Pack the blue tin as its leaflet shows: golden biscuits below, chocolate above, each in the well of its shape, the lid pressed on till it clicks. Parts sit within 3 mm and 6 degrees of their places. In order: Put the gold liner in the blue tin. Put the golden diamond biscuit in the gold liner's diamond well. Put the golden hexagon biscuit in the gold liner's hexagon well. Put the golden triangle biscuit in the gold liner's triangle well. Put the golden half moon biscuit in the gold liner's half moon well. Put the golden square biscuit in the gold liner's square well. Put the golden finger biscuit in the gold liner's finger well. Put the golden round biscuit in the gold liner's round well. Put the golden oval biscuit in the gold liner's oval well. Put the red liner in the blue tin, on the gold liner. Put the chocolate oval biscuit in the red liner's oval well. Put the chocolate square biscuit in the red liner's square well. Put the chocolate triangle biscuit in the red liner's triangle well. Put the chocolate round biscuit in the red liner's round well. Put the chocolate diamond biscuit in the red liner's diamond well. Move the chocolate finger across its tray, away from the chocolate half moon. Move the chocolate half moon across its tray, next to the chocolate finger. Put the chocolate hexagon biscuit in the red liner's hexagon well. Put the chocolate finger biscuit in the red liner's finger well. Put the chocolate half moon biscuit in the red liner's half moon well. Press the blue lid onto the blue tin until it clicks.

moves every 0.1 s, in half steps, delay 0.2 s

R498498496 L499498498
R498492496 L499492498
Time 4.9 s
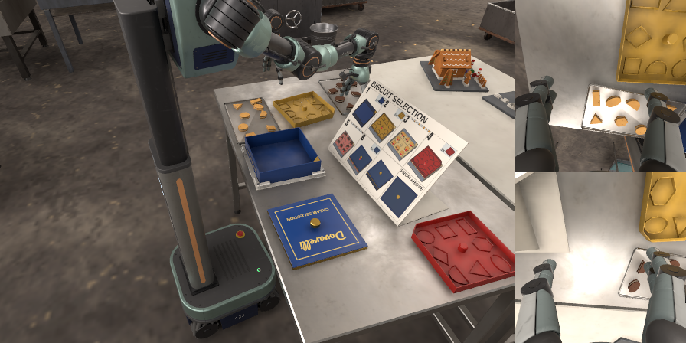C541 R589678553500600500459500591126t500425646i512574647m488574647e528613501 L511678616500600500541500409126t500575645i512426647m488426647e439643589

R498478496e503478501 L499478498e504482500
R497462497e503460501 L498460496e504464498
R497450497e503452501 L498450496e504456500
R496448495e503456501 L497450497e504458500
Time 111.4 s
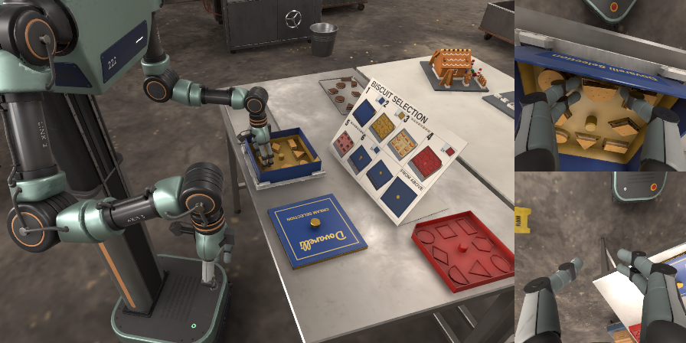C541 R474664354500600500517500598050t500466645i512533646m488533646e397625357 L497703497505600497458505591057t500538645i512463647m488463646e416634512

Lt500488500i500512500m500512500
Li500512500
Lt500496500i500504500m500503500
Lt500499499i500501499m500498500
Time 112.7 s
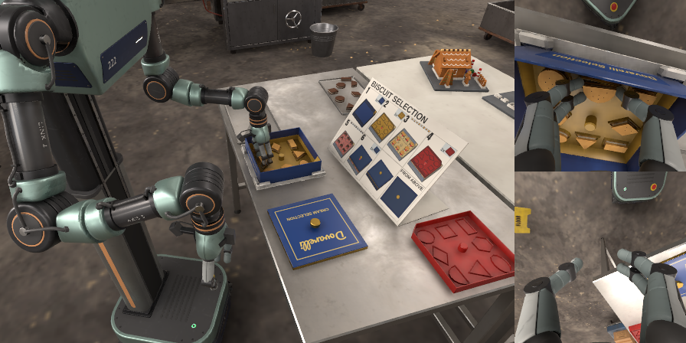C541 R474664354500600500517500598050t500466645i512533646m488533646e397625357 L497702497505600497458505591043t500530645i512469646m488472646e416634512

L497478499504508505500
L498486501502506504500
L498494501501502502500
hold
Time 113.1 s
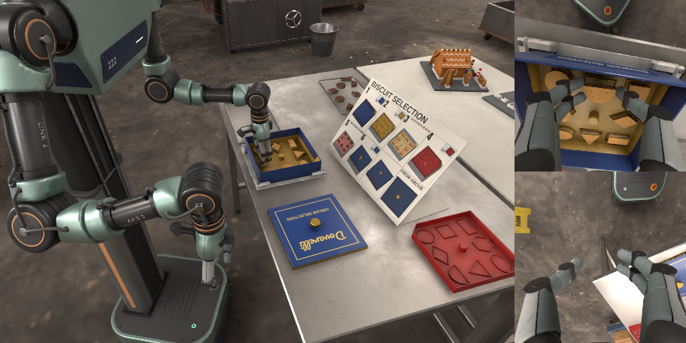C541 R474664354500600500517500598050t500466645i512533646m488533646e397625357 L496698496501600500464501593043t500530645i512469647m488472646e418634510

hold
L499512503
L499524503
L501524502
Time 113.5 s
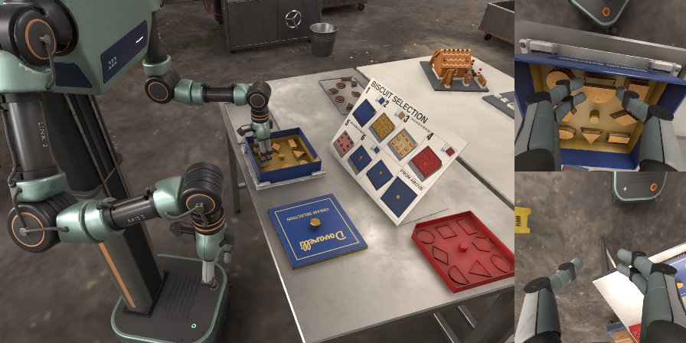C541 R474664354500600500517500598050t500466645i512533646m488533646e397625357 L496697496500600500465500594043t500530645i512469647m488472646e418634510

L501516502
L499508503
L498504501t500496499i500504499m500502500
L498502501t500499500i500501500m500501500
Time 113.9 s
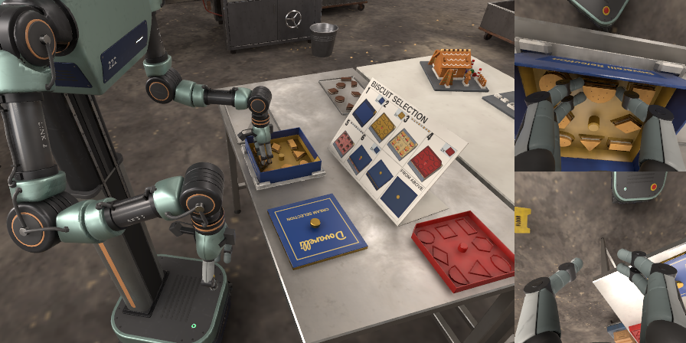C541 R474664354500600500517500598050t500466645i512533646m488533646e397625357 L497702496500600500465500594043t500530645i512469647m488472646e419634510

Lt500501500i500499500m500499500
Lt500502500i500498500m500498500
Lt500503500i500496500m500496500
Lt500504500i500495500m500495500
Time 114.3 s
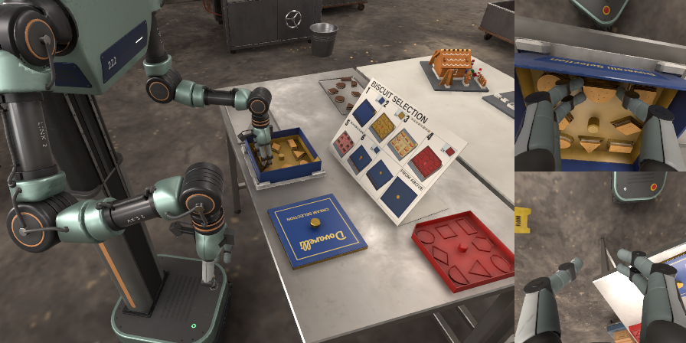C541 R474664354500600500517500598050t500466645i512533646m488533646e397625357 L497703496500600500465500594044t500531646i512469646m488472646e419634510

Lt500504500i500495500m500495500
Lm500496500
L498494501i500500501
L498476501
